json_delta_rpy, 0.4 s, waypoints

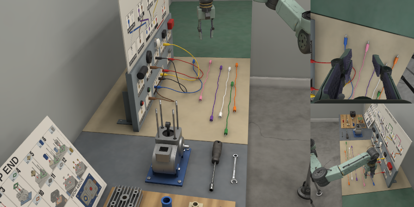R 708 -243 158, 0 -4 -100, -98 -22 1, 44. Base. Camera 513 1501 812, 24 -82 -52, -97 -23 -8

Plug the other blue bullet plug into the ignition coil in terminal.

{"arm": {"position": {"x": 71.9, "y": -26.6, "z": -17.9}, "rotation": {"roll": 2.4, "pitch": 0.2, "yaw": -5.9}}}
